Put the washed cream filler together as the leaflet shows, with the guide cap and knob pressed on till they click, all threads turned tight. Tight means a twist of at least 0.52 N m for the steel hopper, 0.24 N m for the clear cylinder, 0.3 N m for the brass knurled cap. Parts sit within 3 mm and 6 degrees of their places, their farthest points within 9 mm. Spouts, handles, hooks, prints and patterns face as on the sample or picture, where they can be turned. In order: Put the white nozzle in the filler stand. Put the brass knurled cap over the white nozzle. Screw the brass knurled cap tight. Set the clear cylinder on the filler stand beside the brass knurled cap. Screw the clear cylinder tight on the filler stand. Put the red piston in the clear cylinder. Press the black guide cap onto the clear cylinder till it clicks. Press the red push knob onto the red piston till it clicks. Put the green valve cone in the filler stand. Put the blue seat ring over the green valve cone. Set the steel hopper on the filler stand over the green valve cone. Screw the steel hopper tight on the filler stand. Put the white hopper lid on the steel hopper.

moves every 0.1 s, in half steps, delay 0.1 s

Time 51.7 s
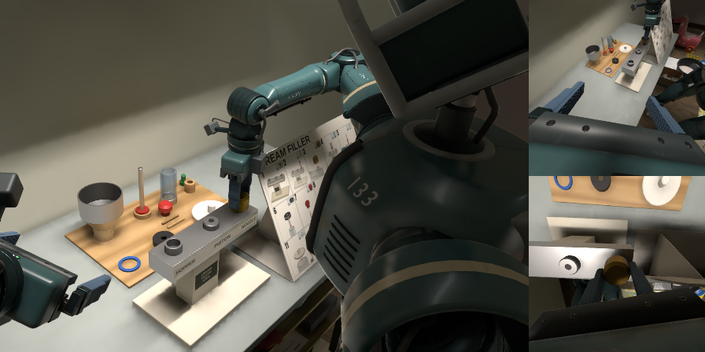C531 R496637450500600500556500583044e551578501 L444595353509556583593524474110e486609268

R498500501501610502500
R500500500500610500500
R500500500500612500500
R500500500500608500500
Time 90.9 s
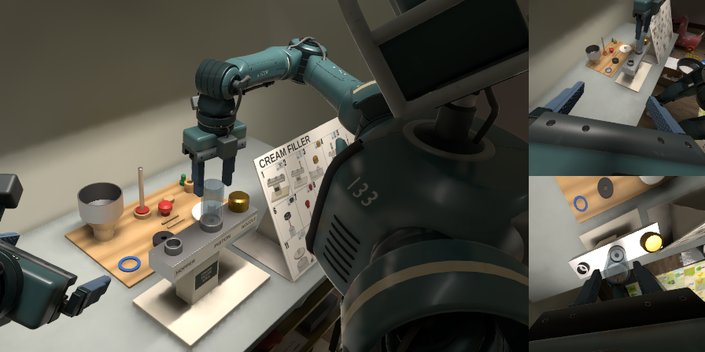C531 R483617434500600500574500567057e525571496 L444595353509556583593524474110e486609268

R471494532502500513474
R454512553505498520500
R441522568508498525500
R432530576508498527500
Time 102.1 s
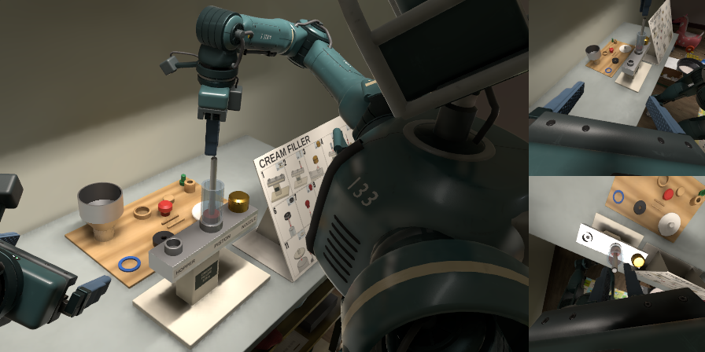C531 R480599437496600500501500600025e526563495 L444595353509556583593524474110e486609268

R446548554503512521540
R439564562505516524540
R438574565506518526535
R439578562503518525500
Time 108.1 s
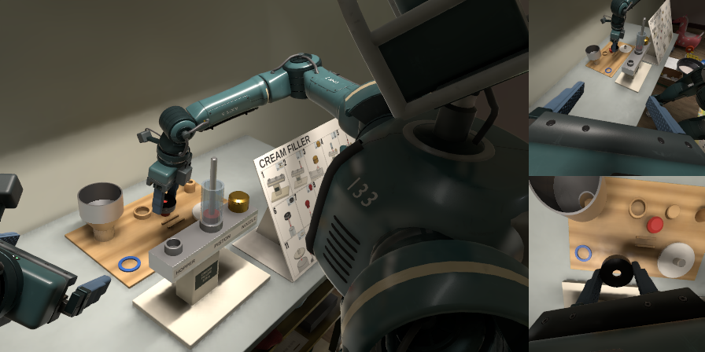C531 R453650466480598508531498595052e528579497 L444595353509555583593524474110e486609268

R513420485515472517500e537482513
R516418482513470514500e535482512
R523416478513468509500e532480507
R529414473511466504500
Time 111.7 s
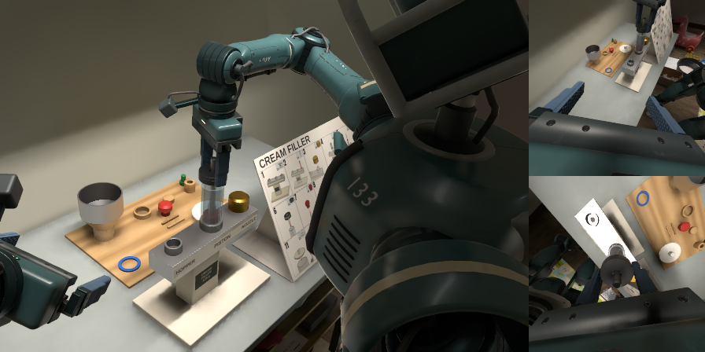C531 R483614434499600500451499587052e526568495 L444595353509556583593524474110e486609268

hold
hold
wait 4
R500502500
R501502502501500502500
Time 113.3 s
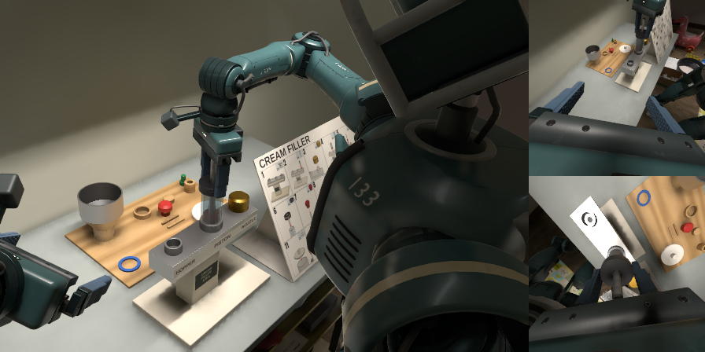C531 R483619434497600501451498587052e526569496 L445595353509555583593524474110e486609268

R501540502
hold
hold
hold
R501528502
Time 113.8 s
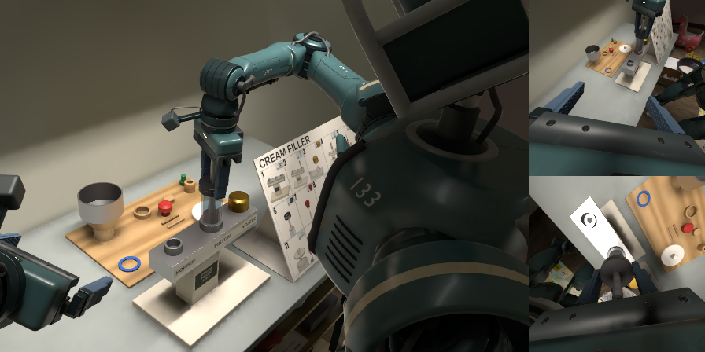C531 R483619434497600500451498587052e527570496 L445595352509555583593525474110e486609268

R501516502
R501506502e500492500
R501498502
R501496502
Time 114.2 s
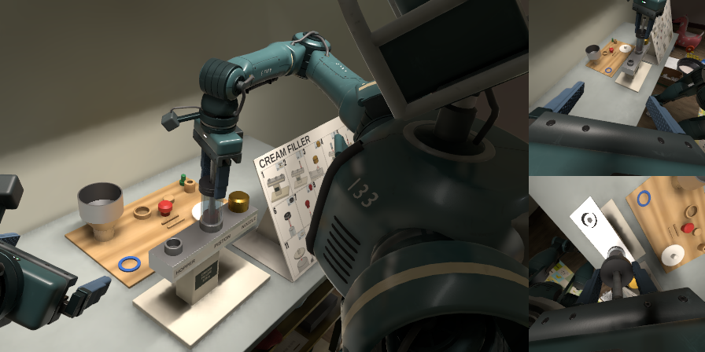C531 R483619434497600500451498587052e527569496 L444595353509556583593524474110e486609268

hold
hold
R500496500501500497515
hold
R500496500
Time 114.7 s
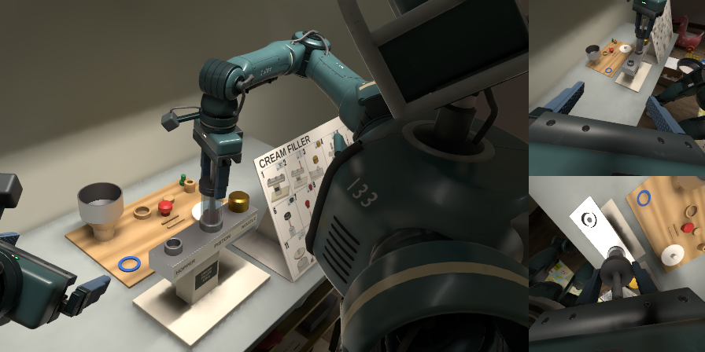C531 R483619434498600501451498587062e526568496 L444595353509556583593524474110e486609268

hold
R500498500
R500486500
R500470500
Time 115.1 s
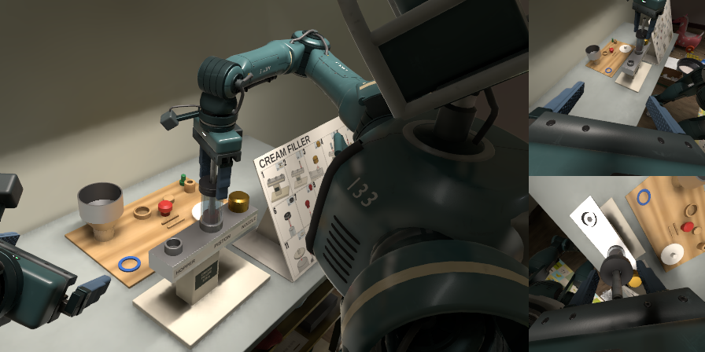C531 R483618434498600501451499587067e526568496 L444595353509556583593524474110e486609268

R500448500
R499432503500500500489
R494422510500500504500
R487422519502500508500
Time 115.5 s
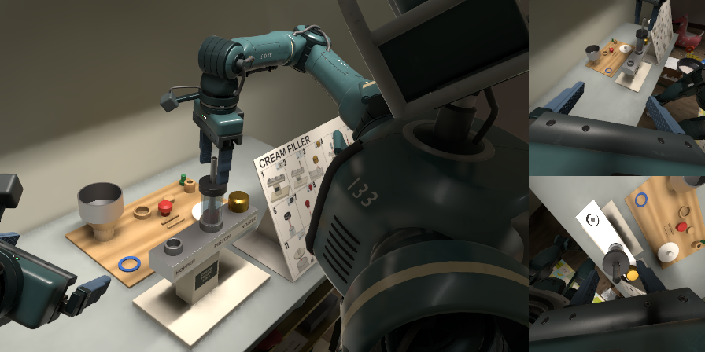C531 R483606434498600501451498587060e526564495 L444595353509556583593524474110e486609268

R480442532502498510500
R474468543503498512500
R467500556505496515500
R461524563507496519500
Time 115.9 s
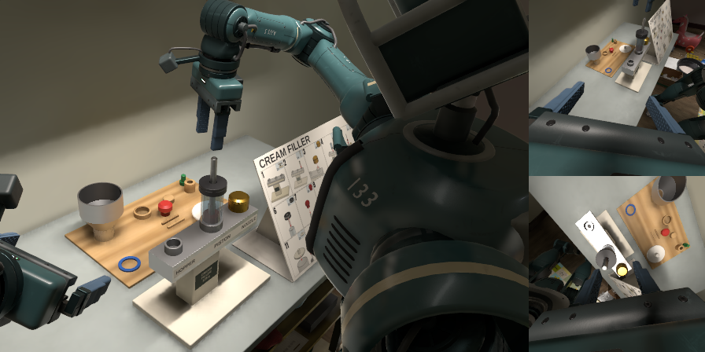C531 R479595442489599502450493586056e531563497 L444595353509556583593524474110e486609268

R457550569508496521500
R457564572508496523500
R457574569511494519500
R461580567512494516500
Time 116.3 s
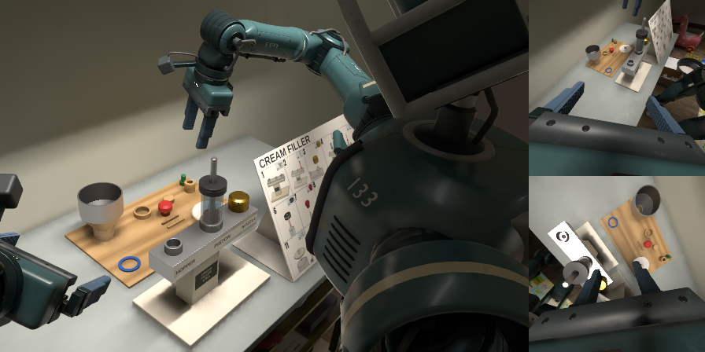C531 R469606456474596507450481584056e540570500 L444595353509556583593524474110e486609268

R464584564510494513500
R466586563510494506500
R467586560507494501500
R468586559506496495500e488508499
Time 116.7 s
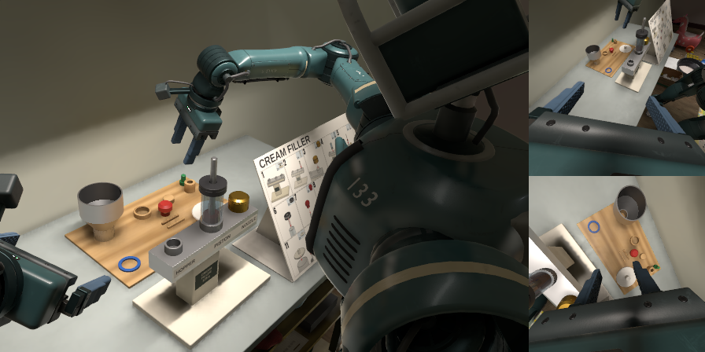C531 R461623470468594513447471580056e544575501 L444595353509556583593524474110e486609268

R471586556503496488500e474506497
R473586555499496485500e464510495
R474590557495494480500e458514491
R474584557494494478500
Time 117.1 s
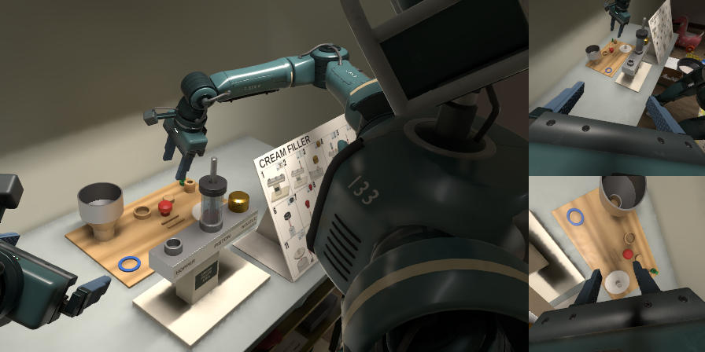C531 R455642482476596512443476578056e536577499 L444596353509556583593524474110e486609268

R475584554492496477500
R476584551489496477500
R479576545488496479500
R484566536490496485500
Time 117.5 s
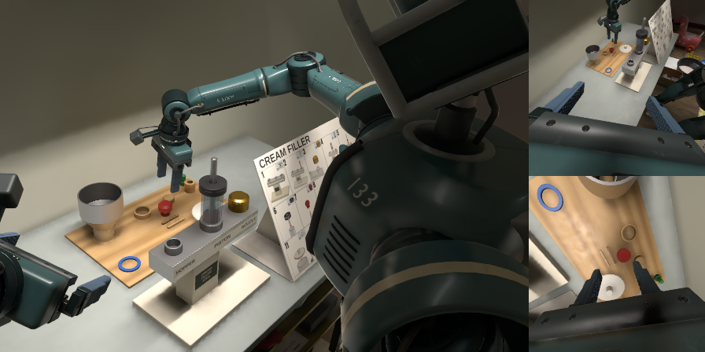C531 R449660493493600504437492577056e523583494 L444595353509556583593524474110e486609268

R489548523495498489500
R493534514
R496516506499500498500
hold
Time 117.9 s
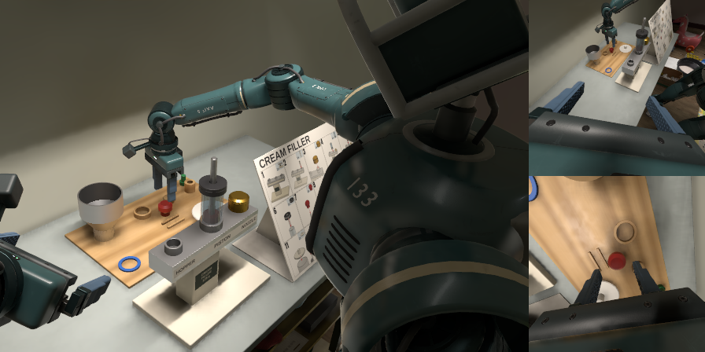C531 R447669498500600500435500576056e517587491 L444595353509556583593524474110e486609268

hold
hold
hold
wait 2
R502514499
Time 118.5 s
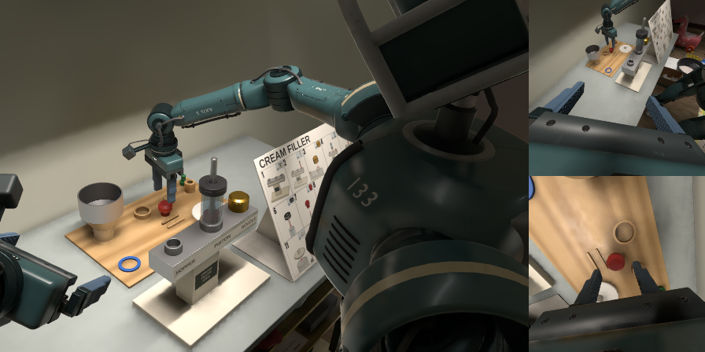C531 R447670498500600500435500576056e517587491 L444595353509556583593524474110e486609268

R503528496
R503540496
R500544500
R500538500
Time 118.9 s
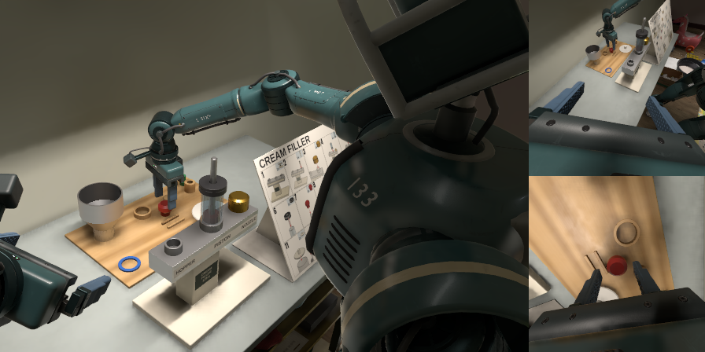C531 R447677497500600500436500576056e515591489 L444595353509556583593524474110e486609268

R500528500
R500514500
hold
hold
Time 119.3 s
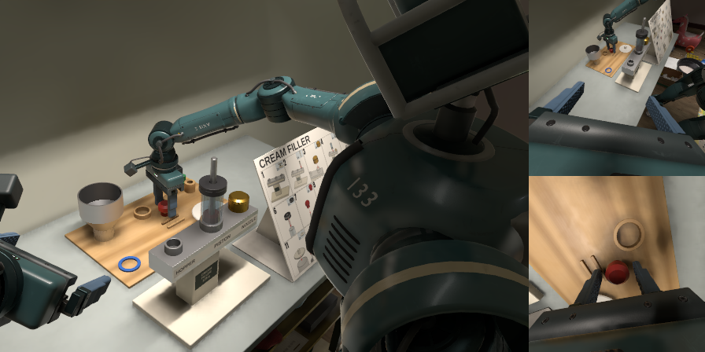C531 R447681497500600500436500576056e514593488 L444595353509556583593524474110e486609268

R500500500500498500493
hold
R500500500500500500493
R500500500500500500493
R500500500500500500493
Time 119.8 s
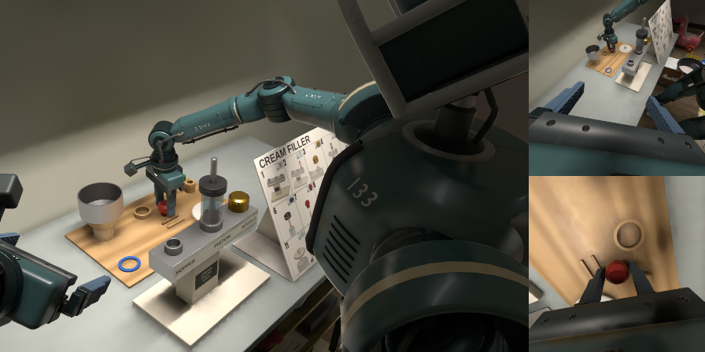C531 R447681497500600500435500576042e514593488 L444595353509556583593524474110e486609268

R500500500500500500493
R500500500500500500493
hold
hold
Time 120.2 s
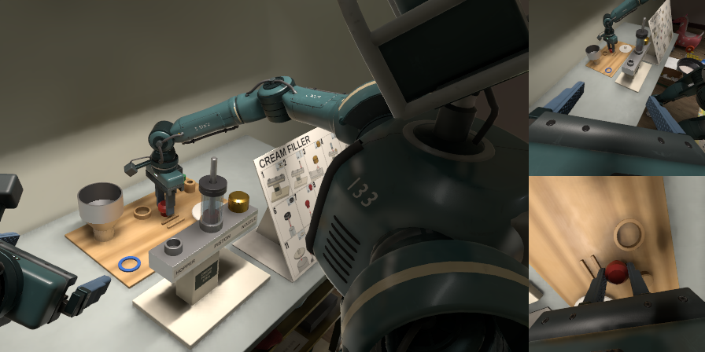C531 R447681497500600500435500576036e514593488 L444595353509556583593524474110e486609268

R500500500500500500493
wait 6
R500484500
R501468497
R504448489506504508500
R509434476510508517500
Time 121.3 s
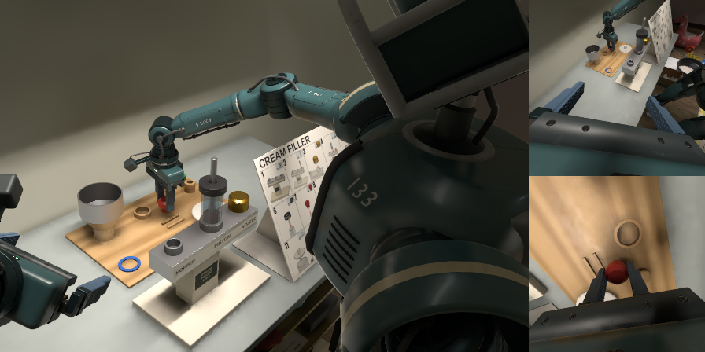C531 R448675496498600502436497577036e517589491 L444595353509556583593524474110e486609268

R517420465512510525500
R521414455513510527500
R523416447512512530500
R525416441510512531500
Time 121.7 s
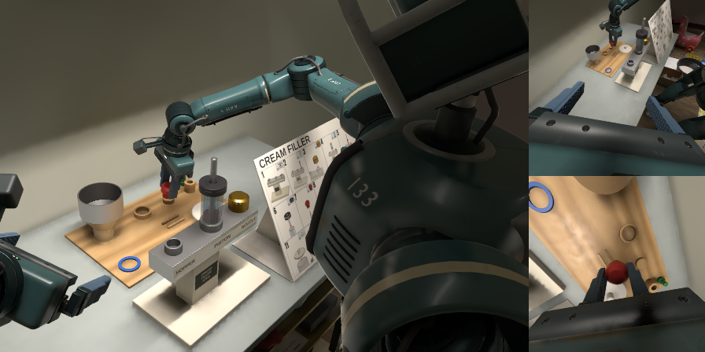C531 R452657488478597513445477580036e533581498 L444595353509556583593524474110e486609268

R527418441505512529500
R528418438500512524500
R530420437497512517500
R532420436494512512500
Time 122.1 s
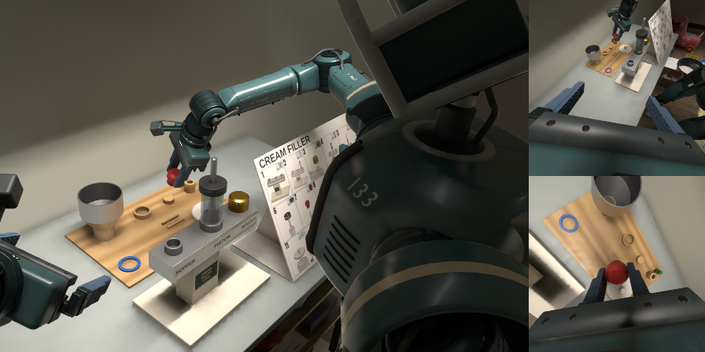C531 R459639475463591518457466584036e544578501 L444595353509556583593524474110e486609268

R533420438489512505500
R534420437486512498500e500480500 Le500500500
R538422435484512490500e485476496
R539424433485512483500
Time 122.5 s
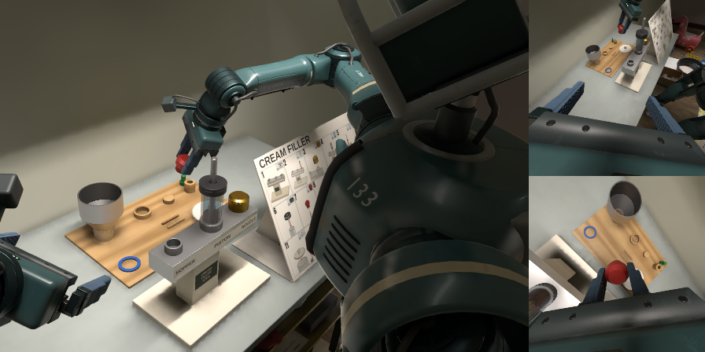C531 R466622462464592513465474590036e545574501 L444595353509556583593524474110e486609268

R540424435484514476500
R542422434484514470500
R542422434485512467500
R541426436487510468500
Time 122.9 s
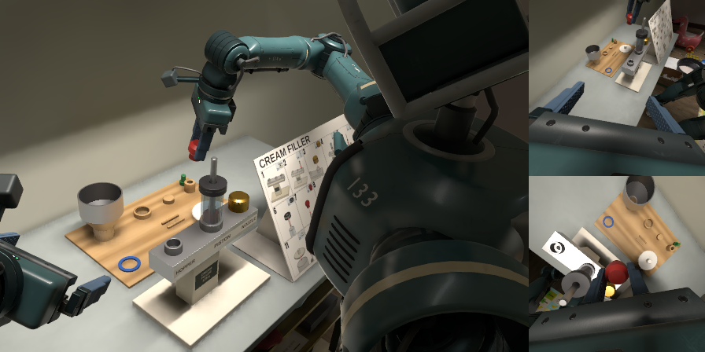C531 R475606449483598506471489595036e535568499 L444595353509556583593524474110e486609268

R537436443489508472500
R530450452492506477500e462464480
R521470466495504485500e473474484
R514488478498504490500
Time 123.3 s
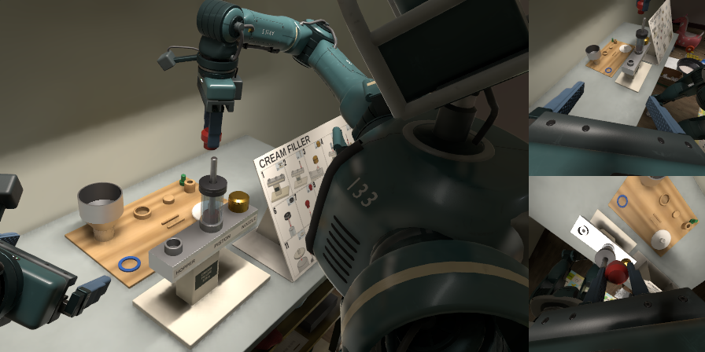C531 R482595439499600501475498597036e527561495 L444595353509556583593524474110e486609268

hold
R501500497
hold
hold
hold
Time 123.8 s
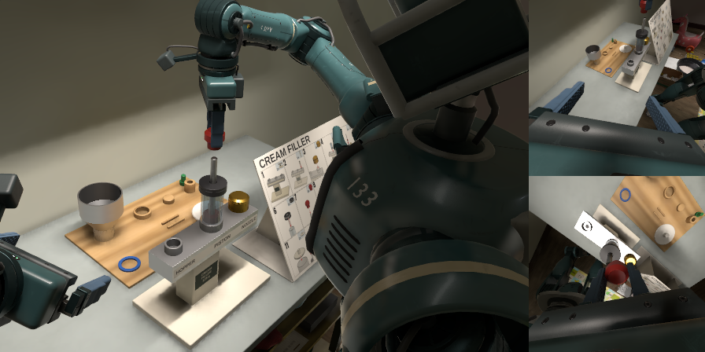C531 R483595438501600501476500597036e526561495 L444595353509556583593524474110e486609268

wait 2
R501506488500498500500
R503510479
R503512479
R502514486
R501516493
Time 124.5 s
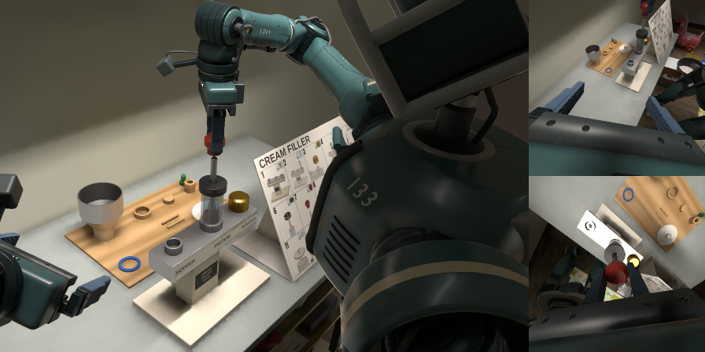C531 R483597434501600501475499597036e524561494 L444595353509556583593524474110e486609268

R499516498
R500518500
R500520500
R501522502501500502500
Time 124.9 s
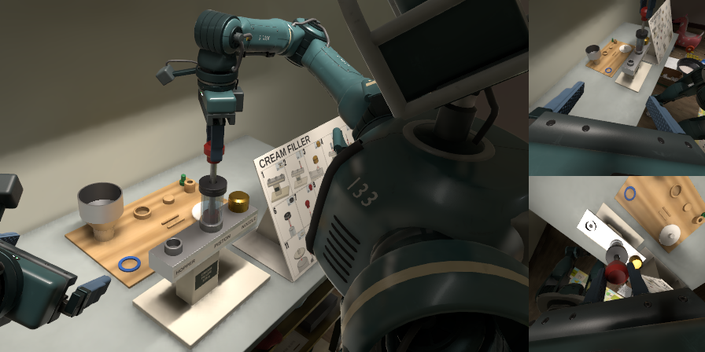C531 R483601433501600501475500597036e524563494 L444595353509556583593524474110e486609268

R500526500
R500536500
R499542503
R499542503
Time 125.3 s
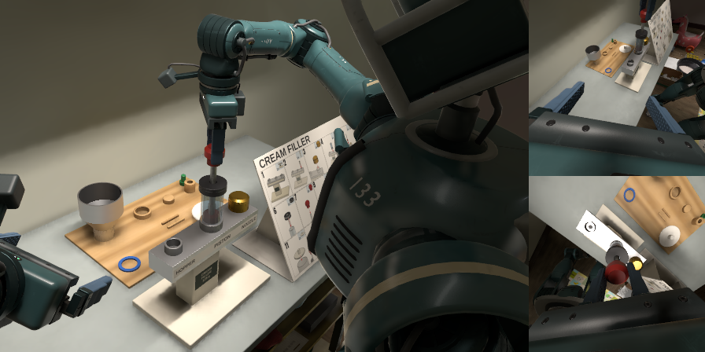C531 R483602433499600501475499597037e524563494 L445595353509555583593525474110e486609268

R501538502
hold
hold
R501534502500500496514
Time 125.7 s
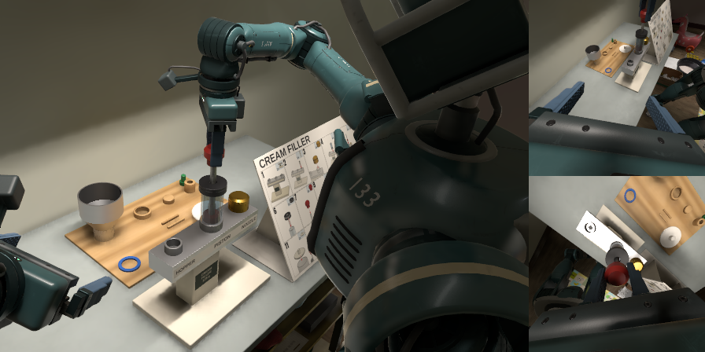C531 R483602433498600501475499597036e524563494 L445595353509555583593525474110e486609268

hold
R499522503
hold
R502492499
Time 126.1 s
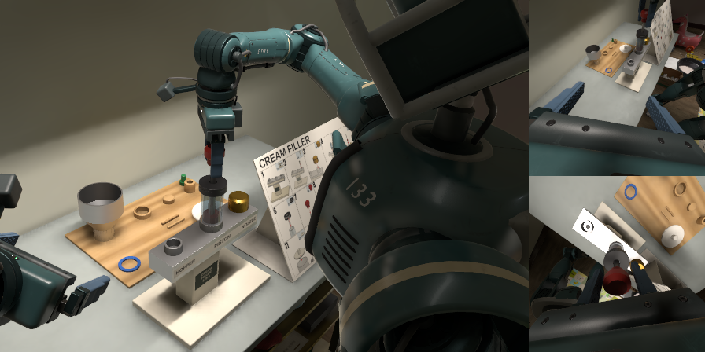C531 R484607434500600501475499597050e524565495 L444595353509556583593524474110e485609268

R498484501
R498470501
R499460498
R501456497
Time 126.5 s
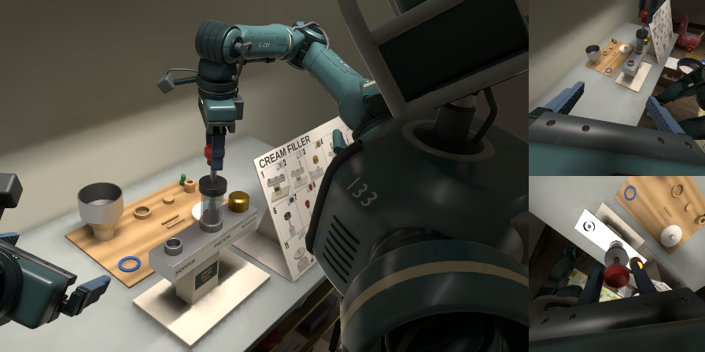C531 R483601434500600501475499597050e524563494 L444595353509556583593524474110e486609268

R500460500498500501500
R500466500
R500480500
hold
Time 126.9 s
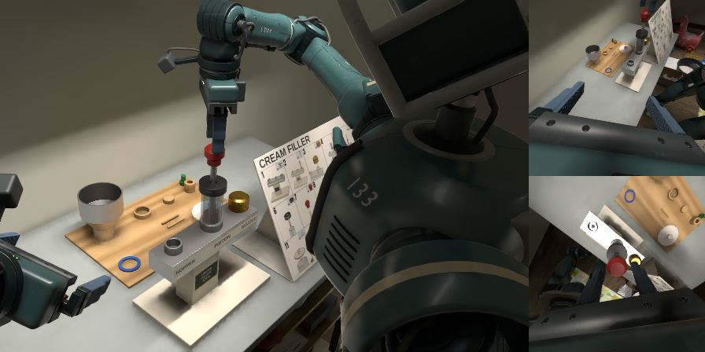C531 R484594433500600500475500597050e523561493 L444595353509556583593524474110e486609268

hold
R500502500500500500460
R500502500500500500460
R500500500500500500460
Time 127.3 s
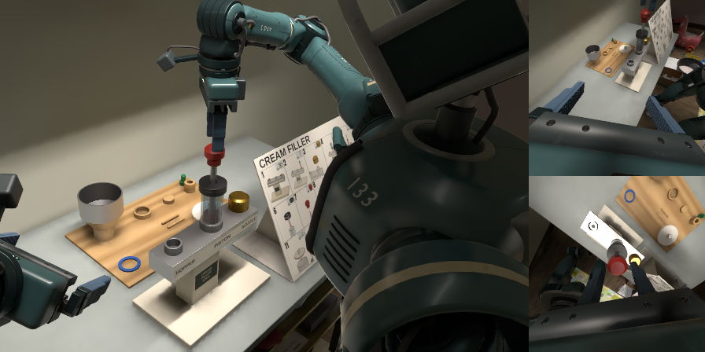C531 R483594433500600500475500597039e523561493 L444595353509556583593524474110e486609268

R500500500500500500462
hold
hold
hold
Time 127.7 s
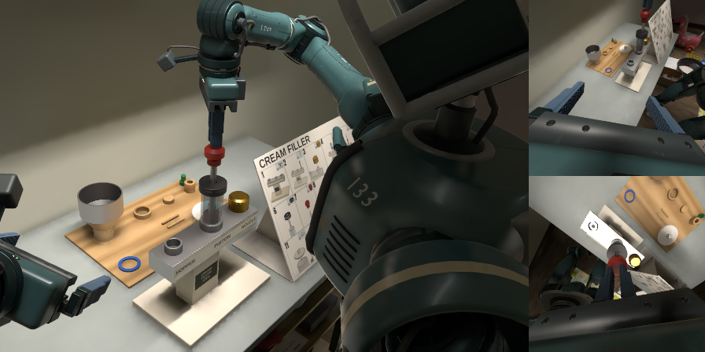C531 R483594433500600500475500597003e523561493 L444595353509556583593524474110e486609268

hold
R500502500
R501508502
R501516502e508498503
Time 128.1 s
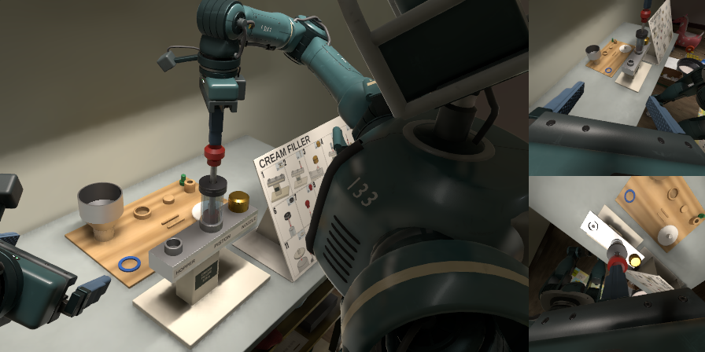C531 R484595433500600500475500597000e524561493 L444595353509556583593524474110e486609268

R500520500e505500502
R500520500
R500528500
R498536501
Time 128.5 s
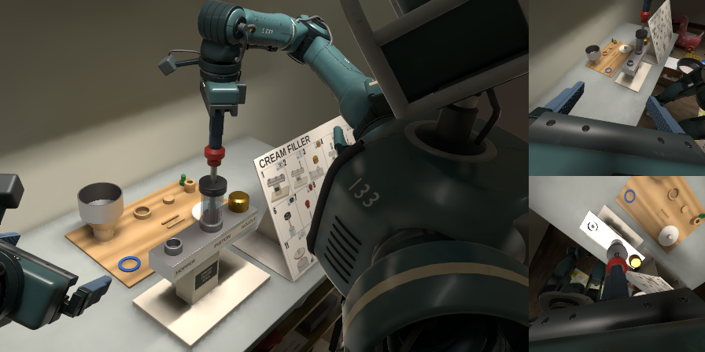C531 R484596433499600500475500597000e524561494 L445595353509555583593524474110e486609268

R499544503
R499550503
hold
hold
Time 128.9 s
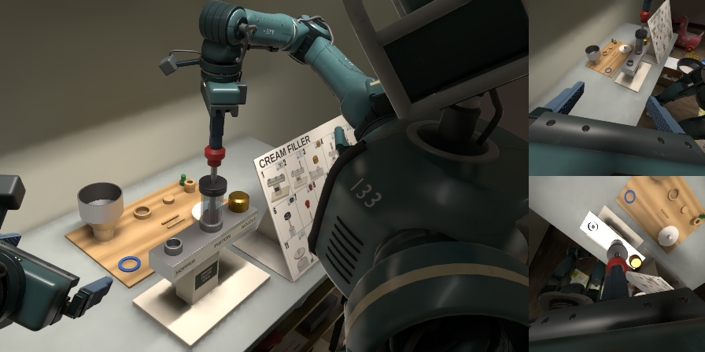C531 R484596433499600500475499597000e524561494 L445595352509555583593525474110e486609268

hold
R499542503
R499532503
R499520503
R498508501
R500500500
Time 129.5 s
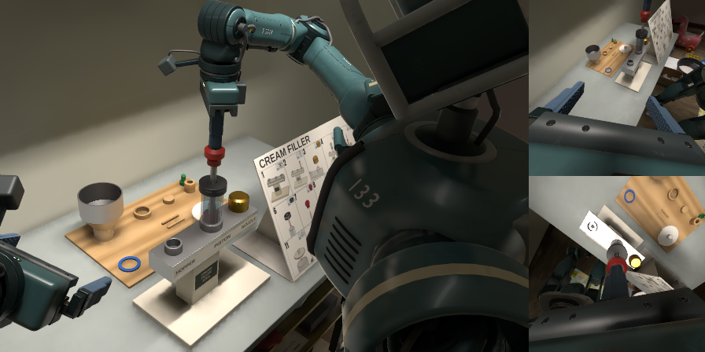C531 R484596433500600500475500597000e524561494 L444595353509556583593524474110e486609268

R500492500
R498482505
R497480512501502502500
R491494528501506506500
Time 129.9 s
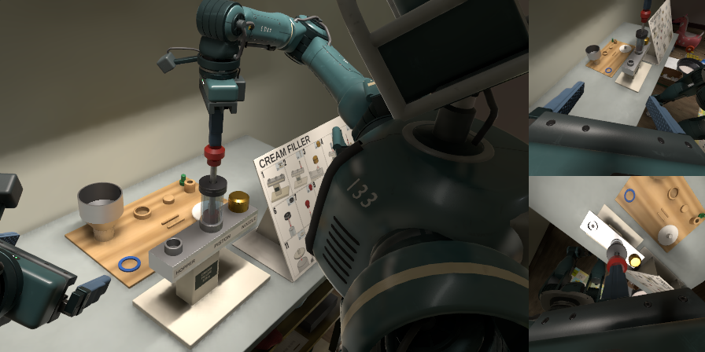C531 R483593434500600500475500597000e524560494 L444595353509556583593524474110e485609268

R485512547501508511500
R479530568502514514500
R474544581504518518500
R472554586504520522500
